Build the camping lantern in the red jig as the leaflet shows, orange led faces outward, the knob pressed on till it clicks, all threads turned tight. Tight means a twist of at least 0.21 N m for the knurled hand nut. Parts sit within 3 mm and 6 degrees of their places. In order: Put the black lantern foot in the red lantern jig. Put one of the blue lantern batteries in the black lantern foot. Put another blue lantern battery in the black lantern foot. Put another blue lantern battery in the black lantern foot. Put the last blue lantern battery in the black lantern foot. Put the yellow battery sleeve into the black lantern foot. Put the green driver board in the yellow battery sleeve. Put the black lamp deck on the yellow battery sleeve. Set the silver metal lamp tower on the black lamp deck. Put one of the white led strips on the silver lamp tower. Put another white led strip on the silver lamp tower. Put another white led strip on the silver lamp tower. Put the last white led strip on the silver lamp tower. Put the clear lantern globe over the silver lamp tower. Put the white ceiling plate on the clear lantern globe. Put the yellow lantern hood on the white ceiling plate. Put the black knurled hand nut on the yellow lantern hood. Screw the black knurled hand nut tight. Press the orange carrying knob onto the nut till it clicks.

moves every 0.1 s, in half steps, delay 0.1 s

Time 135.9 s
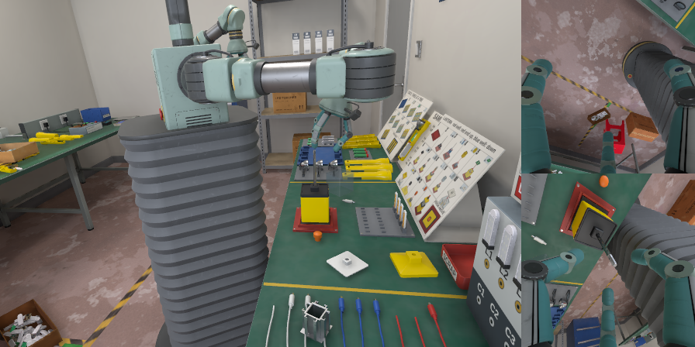C522 R539571474464593504408464515068t500457647i536520647m464520647e547518402 L472529623500600500576500435142t500582647i571459647m429459647e411503635

B483472501
B476461501
B474457501
B475461500
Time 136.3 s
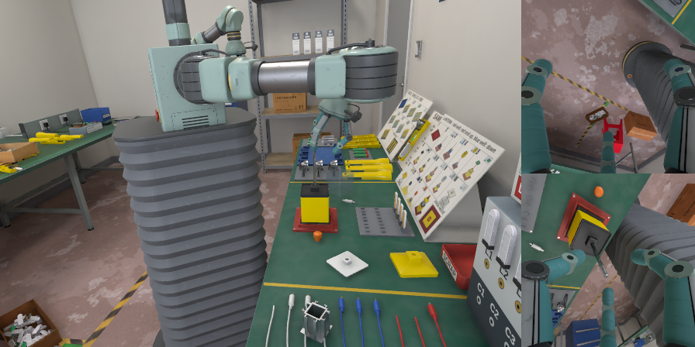C522 R537571465464593503408464515066t500459647i536521647m464521647e544518391 L470529614500600499576499435142t500582647i571459647m429459647e409503624

B482472500
B491487500
hold
hold
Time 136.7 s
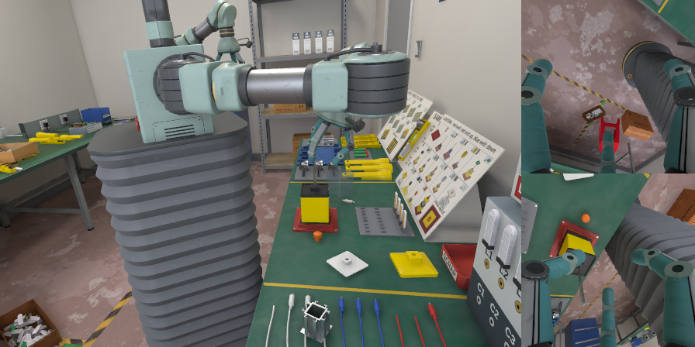C522 R533571447464593505408464515066t500459647i536521647m464521647e542518378 L466527595500600501576501435142t500582647i571459647m429459647e406503610

hold
hold
hold
hold
